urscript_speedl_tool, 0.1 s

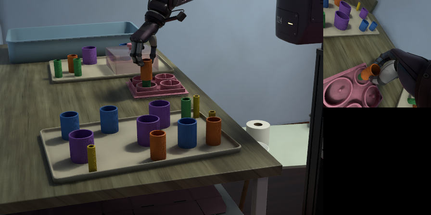R -56 370 1420, 0 100 -2, -75 -1 -67, 28, tips 13 17 104, 20 58 105, 5 57 105, -8 36 47, -18 35 42. Base. Camera 475, -1 34 94, 100 2 0

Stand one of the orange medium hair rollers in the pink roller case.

speedl(in_tool([0.004, -0.003, 0.024, 0.00, 0.00, 0.00]), a=5)
rq_move(211)
set_thumb([0.000, 0.000, 0.000])
set_index([0.000, 0.000, 0.000])
set_middle([0.000, 0.000, 0.000])
set_ring([0.000, 0.000, 0.000])
set_little([0.000, 0.000, 0.000])
set_base([0.000, 0.000, 0.00])
